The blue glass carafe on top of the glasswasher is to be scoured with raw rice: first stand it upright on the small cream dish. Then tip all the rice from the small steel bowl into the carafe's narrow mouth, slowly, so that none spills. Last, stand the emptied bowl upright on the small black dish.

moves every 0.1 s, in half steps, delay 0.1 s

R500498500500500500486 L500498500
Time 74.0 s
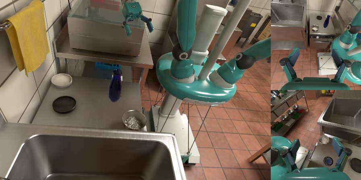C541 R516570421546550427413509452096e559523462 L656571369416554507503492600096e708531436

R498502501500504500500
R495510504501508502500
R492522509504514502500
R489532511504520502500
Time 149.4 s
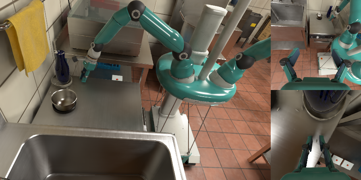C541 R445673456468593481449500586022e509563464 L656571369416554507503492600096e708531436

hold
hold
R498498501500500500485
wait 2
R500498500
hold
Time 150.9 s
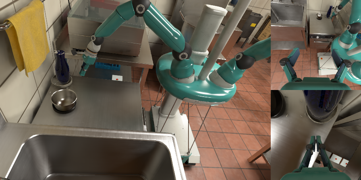C541 R444656456466592480452501587003e517552464 L656571369416554507503492600096e708531436

R479394493497510505500
R474394493498510507500
R467396490498510507500
R459402486498510507500
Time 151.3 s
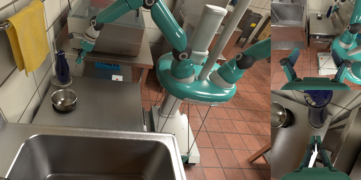C541 R439634454461590481458501591003e524544463 L656571369416554507503492600096e708531436

R450414481498510507500
R442432477499508506500
R435464475499504506500
R436488476
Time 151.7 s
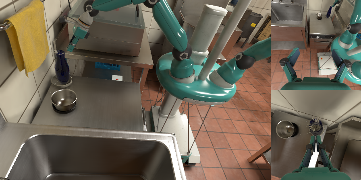C541 R428617450456588483464500593003e522546461 L657571369416554507503492600096e708531436

R449502484
R467502487
R485500494
L501498502
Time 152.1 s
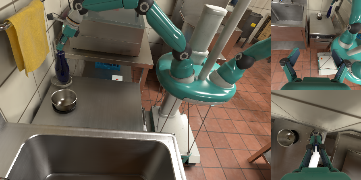C541 R419617446455587482464500593003e515553460 L656571369416554507503492600096e708531436

hold
hold
hold
hold
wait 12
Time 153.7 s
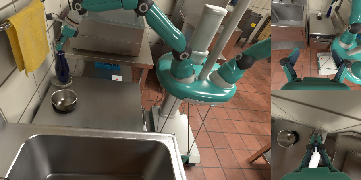C541 R419618446455587482464500593003e516553460 L657571369416554507503492600096e708531436

hold
R500498500500502500533
hold
hold
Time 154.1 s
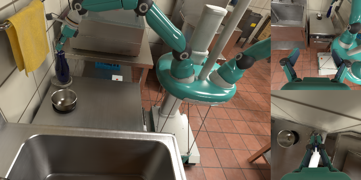C541 R419618446454587483465500594003e516553460 L657571369416554507503492600096e708531436

hold
hold
hold
R501498502
